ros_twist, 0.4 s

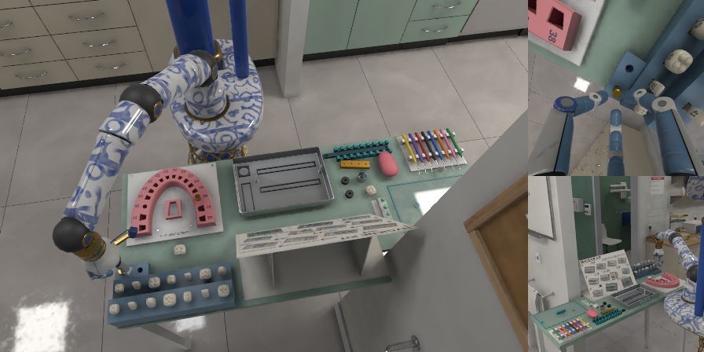R 595 -314 79, 0 0 -100, 100 -6 0, 26, tips 0 -22 146, 18 10 146, -18 10 146. Base. Camera 934 15 1030, -48 11 -87, 21 98 0

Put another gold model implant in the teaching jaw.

twist: {linear: {x: 0.002, y: 0.001, z: -0.021}, angular: {x: 0.01, y: 0.00, z: 0.03}}
gripper: {position: 0.026}
thumb: {thumb_x: 0.000, thumb_y: 0.000, thumb_z: 0.000}
index: {index_x: 0.000, index_y: 0.000, index_z: 0.000}
middle: {middle_x: 0.000, middle_y: 0.000, middle_z: 0.000}
cmd_vel: {linear: {x: 0.000, y: 0.000}, angular: {z: 0.000}}
